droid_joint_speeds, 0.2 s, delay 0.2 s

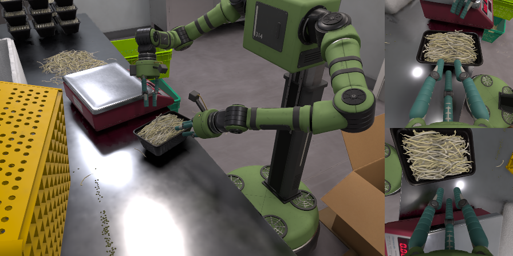R joints 44 36 -38 101 -113 82 -90, 533 -117 111, 24 47 -85, 67 55 50, 25. L joints 64 56 -87 105 -68 25 -20, 497 70 104, 28 -80 -53, -74 -53 41, 25. Torso joints 704. Camera 906 830 714, -41 -71 -58, -86 50 0

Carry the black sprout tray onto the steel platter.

[0.00, 0.00, 0.00, 0.00, 0.00, 0.00, 0.00, 0.76, 0.00, 0.00, 0.00, 0.00, 0.00, 0.00, 0.01, 0.76, 0.000]
